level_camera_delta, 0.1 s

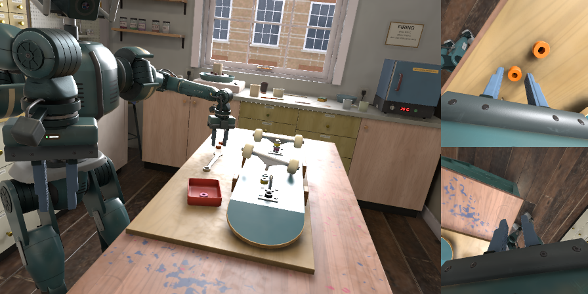R -214 254 432, 0 100 0, -93 0 -37, 26. L 38 454 1371, -1 100 0, 95 1 30, 40. Base. Camera 492, 3 32 95, 100 -10 0

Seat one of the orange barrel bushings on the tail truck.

R500500500 L500506500500500500500 B500500500
